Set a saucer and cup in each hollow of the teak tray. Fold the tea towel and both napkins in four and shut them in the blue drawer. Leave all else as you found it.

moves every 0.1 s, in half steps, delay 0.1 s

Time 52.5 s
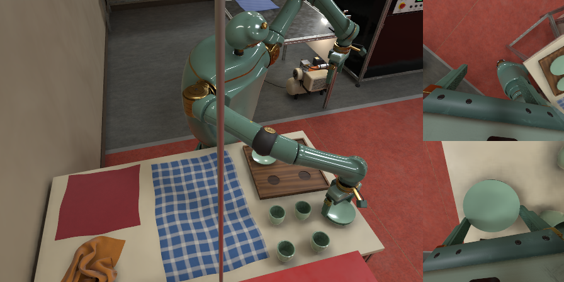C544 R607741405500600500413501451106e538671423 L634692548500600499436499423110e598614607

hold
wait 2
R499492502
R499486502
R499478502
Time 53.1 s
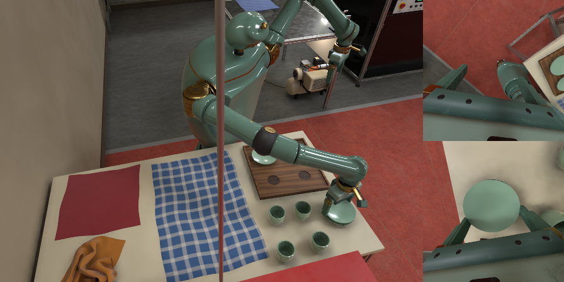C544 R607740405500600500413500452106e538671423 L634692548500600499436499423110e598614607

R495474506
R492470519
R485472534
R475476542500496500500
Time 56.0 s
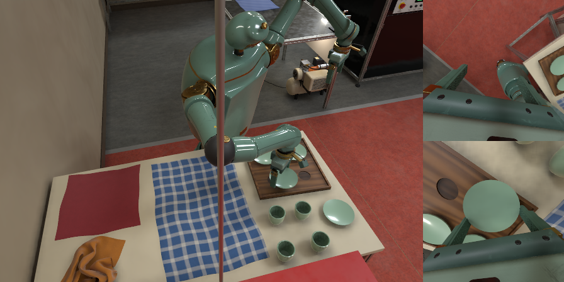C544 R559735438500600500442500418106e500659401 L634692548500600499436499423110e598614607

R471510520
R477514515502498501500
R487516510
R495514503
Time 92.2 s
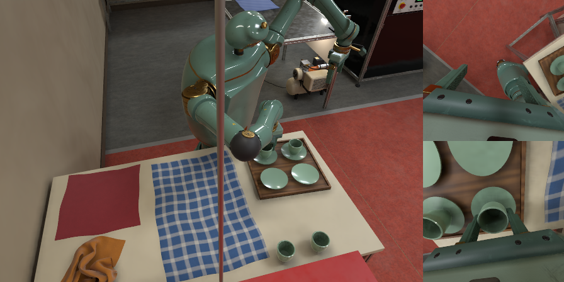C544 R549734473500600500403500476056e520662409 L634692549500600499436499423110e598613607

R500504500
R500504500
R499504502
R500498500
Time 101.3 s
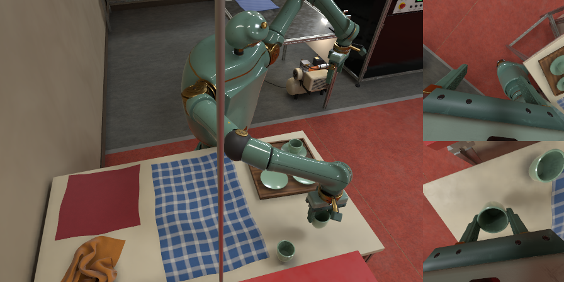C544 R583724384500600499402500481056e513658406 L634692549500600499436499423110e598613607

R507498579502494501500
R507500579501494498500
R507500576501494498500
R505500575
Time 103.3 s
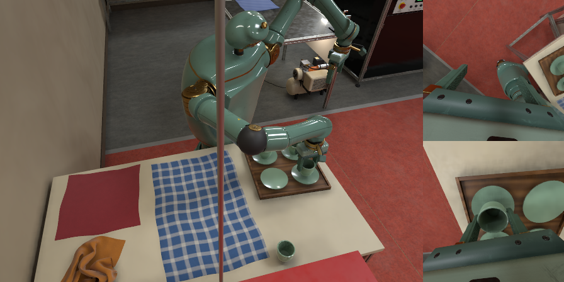C544 R587732447500600500405500468056e525660412 L634692549500600499436499423110e598613607

hold
hold
R498500499
R498502499
R498502499
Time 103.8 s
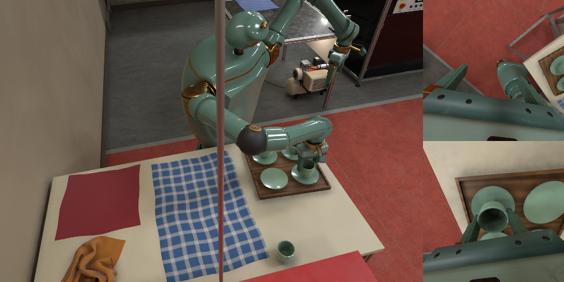C544 R587733446500600500405500468056e525660412 L634692549500600499436499423110e598613607

R500502500
R500504500
R499504502
R497502500
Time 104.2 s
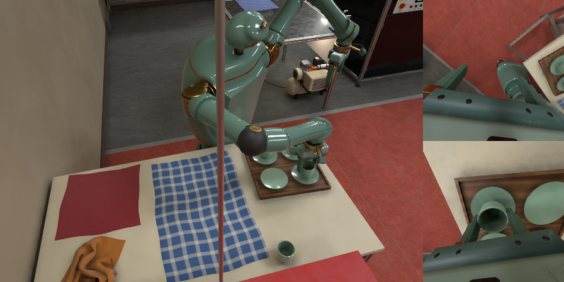C544 R587734446500600500405500468056e525661412 L634692549500600499436499423110e598613607

R497502500
R500504500
R500504500
R500502500
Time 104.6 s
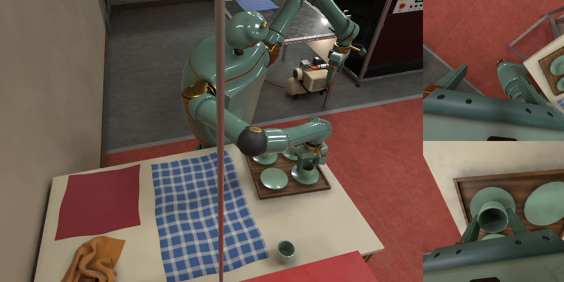C544 R587735446500600500405500468056e525661412 L634692549500600499436499423110e598613607

R499498502
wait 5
R500500500
R500500500500500500526
hold
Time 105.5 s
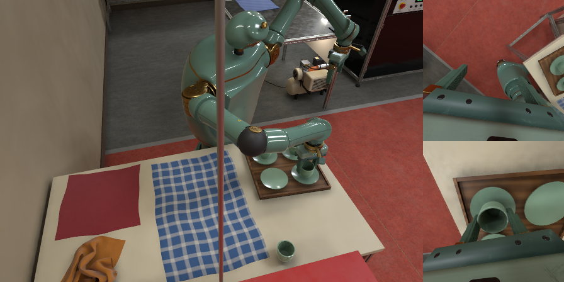C544 R587735446500600500405500468057e525661412 L634692549500600499436499423110e598613607

hold
hold
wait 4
R497488500
R499474502
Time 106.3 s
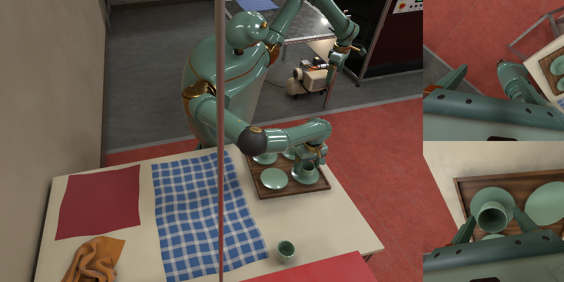C544 R587735446500600500405500468082e525661412 L634692549500600499436499423110e598613607

R499462502
R498454499
R495450488
R488454474
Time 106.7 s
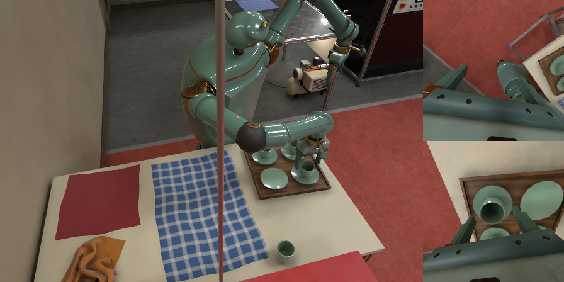C544 R587726446500600500405500468082e524657412 L634692549500600499436499423110e598613607

R477474452500504500500
R470492430500506500500
R466500422500506500500
R464502418500506500500
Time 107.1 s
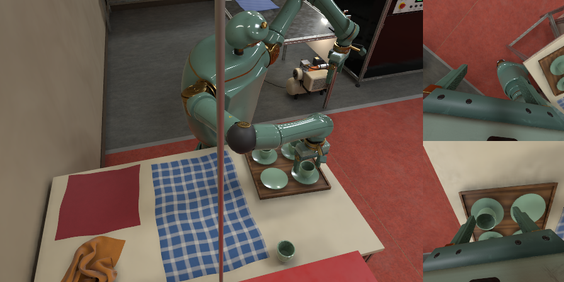C544 R583722436500600500405500470082e517653408 L634692549500600499436499423110e598613607

R465502421499506502500
R465502421499506502500
R464502418500508500500
R465504421500508500500
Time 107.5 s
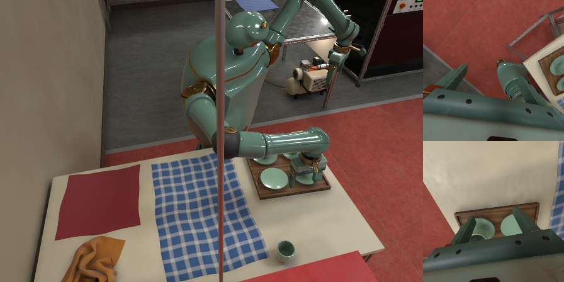C544 R576722419500600500403500474082e506654404 L634692549500600499436499423110e598613607

R465502421497506500500
R465502421497506500500
R466502419500506500500
R466502419500506500500
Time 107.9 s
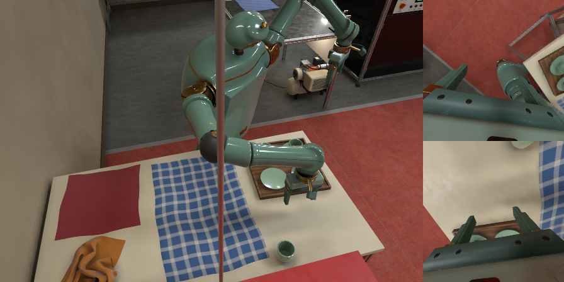C544 R568723399500600500402500480082e497655401 L634692549500600499436499423110e598613607

R465504421499506502500
R463504420499508502500
R465502421498506499500
R465502421498506499500
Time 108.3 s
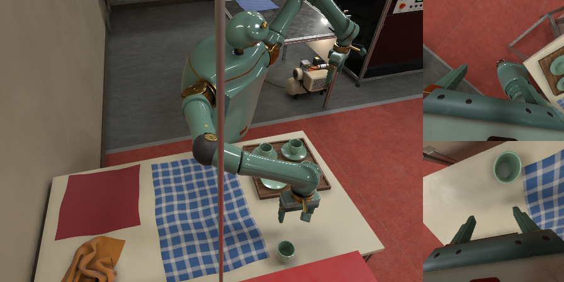C544 R562724384500600500401500484082e492656400 L634692549500600499436499423110e598613607

R465502421500506500500
R468504423499506502500
R475514443497506500500
R484522466
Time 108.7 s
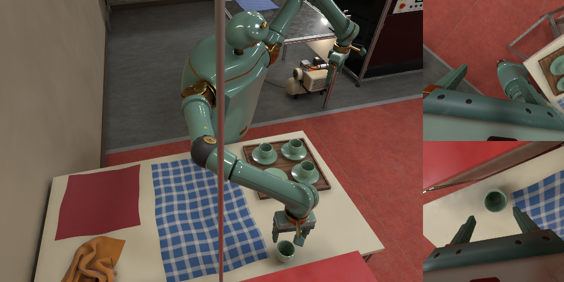C544 R554725365500600500401500489082e490658399 L634692548500600499436499423110e598613607

R493522484
R499516494
R502510501
R500502503500500500500
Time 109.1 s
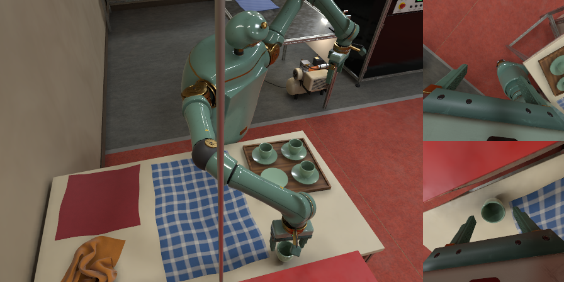C544 R553730362500600500401500489082e491661399 L634692548500600499436499423110e598613607

hold
hold
R500506500
R500514500
R499522502
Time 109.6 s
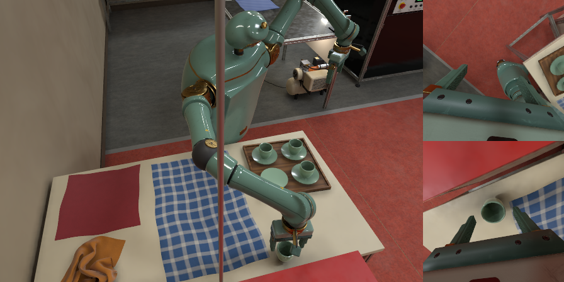C544 R553730362500600500401500489082e491661399 L634692549500600499436499423110e598613607

R499526502
R499530502
R500528500
R500522500
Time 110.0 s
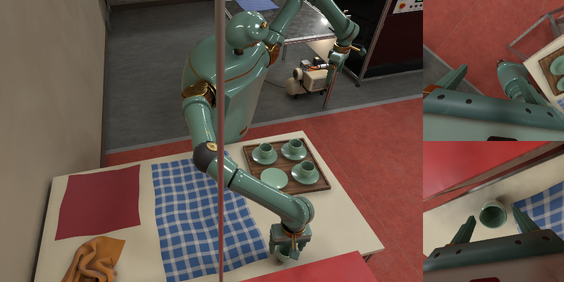C544 R553735362500600500401500489082e492664399 L634692548500600499436499423110e598613607

R500512500
R499506502
hold
hold
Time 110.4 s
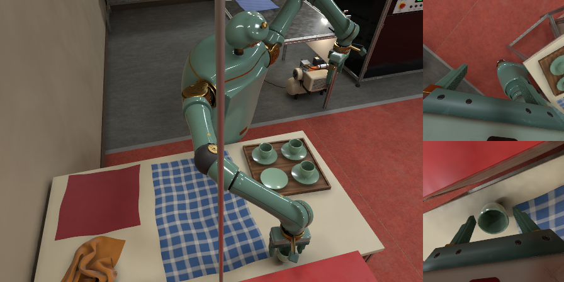C544 R553739362500600500401500489082e492666399 L634692548500600499436499423110e598613607

hold
R500498500500502500460
R498498499500502500460
R499498502500500500460
R499500502500500500490
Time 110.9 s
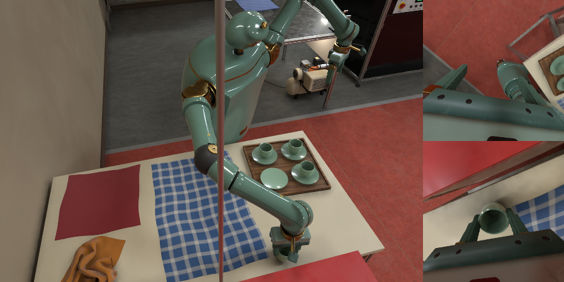C544 R553739362500600500400500490056e492666399 L634692549500600499436499423110e598613607

R500500500500500500490
R500500500500500500490
hold
hold
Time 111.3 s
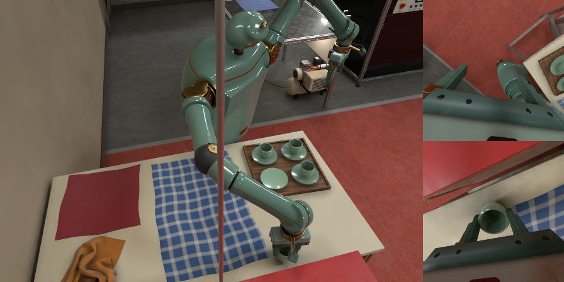C544 R553739362500600500400500490056e493666399 L634692549500600499436499423110e598613607

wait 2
R499488502
R499474502
R500460500
R500452500
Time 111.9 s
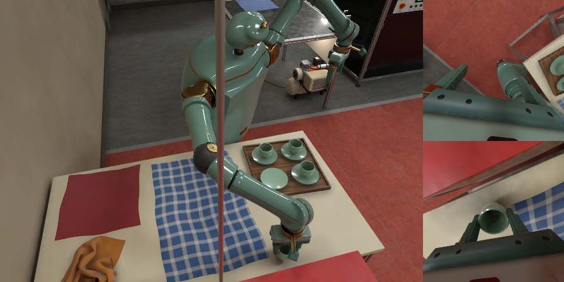C544 R553736362500600500400500490056e492665399 L634692548500600499436499423110e598613607

R499450507
R500452516
R501464540500498500500
R503478562500496500500
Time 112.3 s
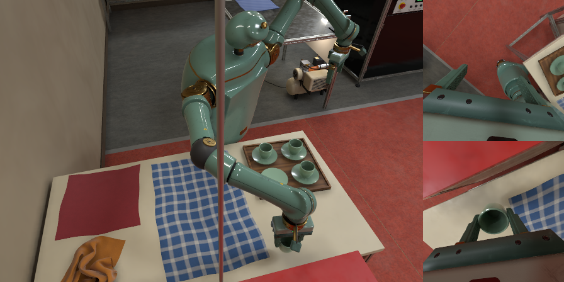C544 R553726364500600499400500490056e490659399 L634692548500600499436499423110e598613607

R502490575502496501500
R503496578502496501500
R503498578502494501500
R503498578
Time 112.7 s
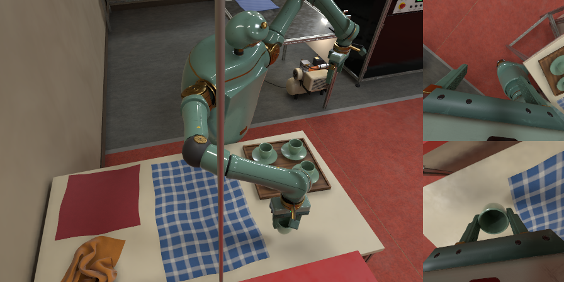C544 R553724380500600499401499487056e484657399 L634692548500600499436499423110e598613607

R503500581501496498500
R503502581501496498500
R503500581503496500500
R504500579502496501500
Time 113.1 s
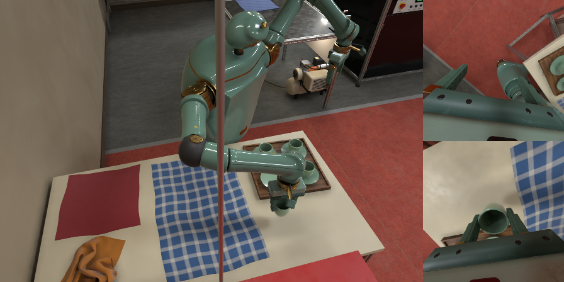C544 R554724397500600499401500484056e482656399 L634692548500600499436499423110e598613607

R503500581500496500500
R501500579500496500500
R503500578503496500500
R504500579503496500500e526490503
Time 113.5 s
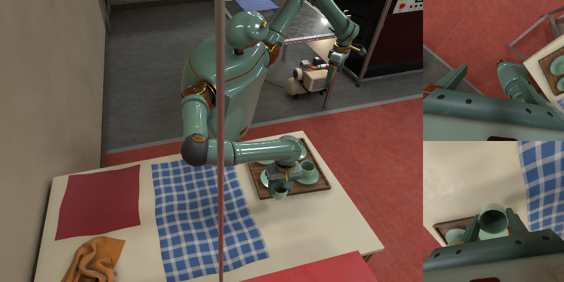C544 R554724412500600499402500481056e484656399 L634692549500600499436499423110e598613607

R504500579502494501500e529490503
R501498579
R501500579501496498500
R501506574501496498500
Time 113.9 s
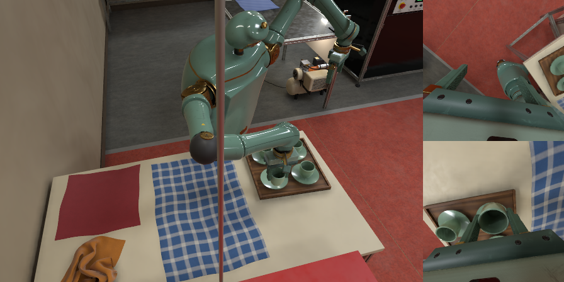C544 R554725431500600500402500478056e490655399 L634692549500600499436499423110e598613607

R502514554
R501524533502498501500
R500526513
R500524503
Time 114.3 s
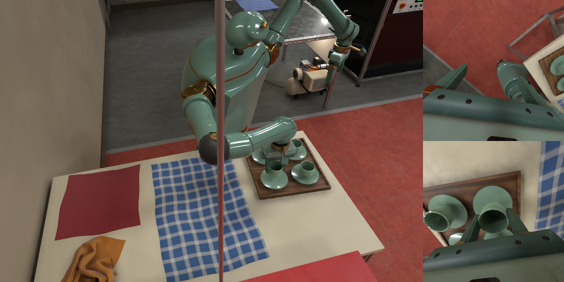C544 R555728441500600500403500476056e496656400 L634692549500600499436499423110e598613607

R499518502
R500514500
hold
hold
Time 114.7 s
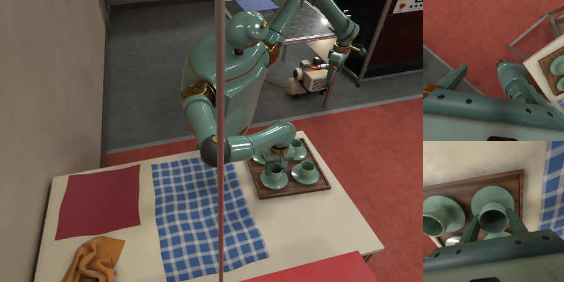C544 R555732441500600500403500476056e497659400 L634692549500600499436499423110e598613607

hold
R499500502498500499500
hold
R499502502
R500504500
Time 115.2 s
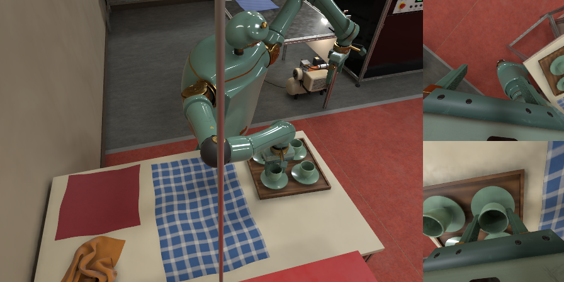C544 R555733441500600500403500476056e497659400 L634692549500600499436499423110e598613607

R500504500
R500504500
hold
R500502500
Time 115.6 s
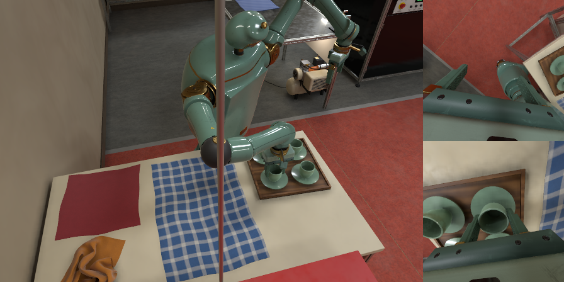C544 R555734441500600500403500476056e498660400 L634692548500600499436499423110e598613607

R500504500
R497504500
R497502500
R500498500
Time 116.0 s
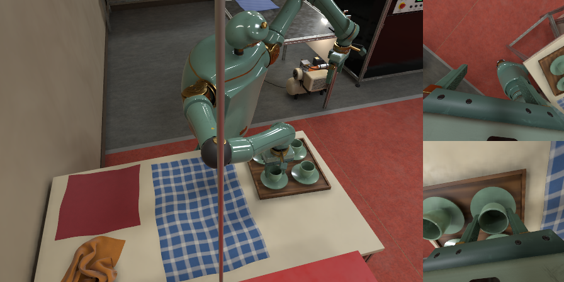C544 R555735441500600500403500476056e498660400 L634692549500600499436499423110e598613607

hold
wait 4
R499500502
R499502502500500500526
hold
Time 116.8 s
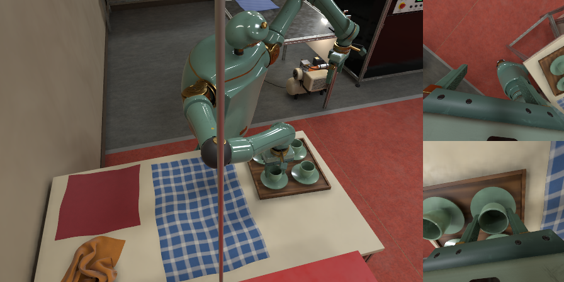C544 R555735441500600500403500476056e498660400 L634692548500600499436499423110e598613607

hold
hold
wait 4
R498488499
R497474500
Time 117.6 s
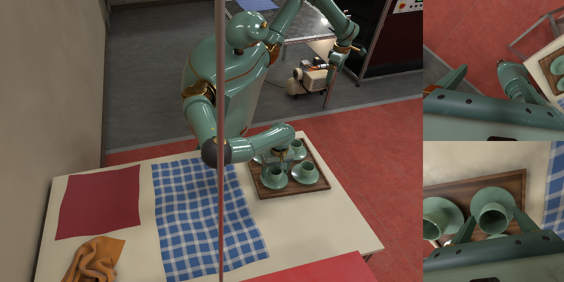C544 R555735441500600500403500476082e498660400 L634692549500600499436499423110e598613607

R499462502
R499454502
R503452500
R505454497500502500497
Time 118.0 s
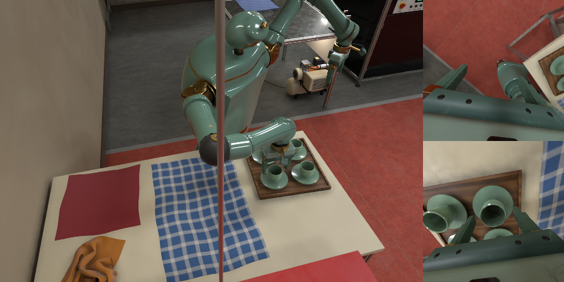C544 R555728441500600500403500476082e496656400 L634692549500600499436499423110e598613607

R513458490500510500500
R517466486500520500494
R525476482500526500500
R531480479500530500496
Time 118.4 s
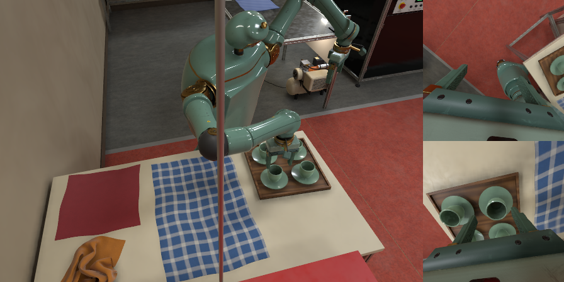C544 R557720439500600500402500481075e496652401 L634692549500600499436499423110e598613607

R533482476500532500500
R532482474500532500496
R532482474501530498500
R533482476501530498497
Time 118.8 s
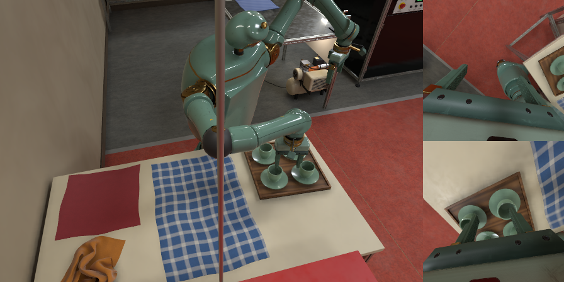C544 R564715435500600500400500503067e500651402 L634692549500600499436499423110e598613607

R533484476498530499500
R533484476498530499496
R533484476500530500500
R532482474500532500496
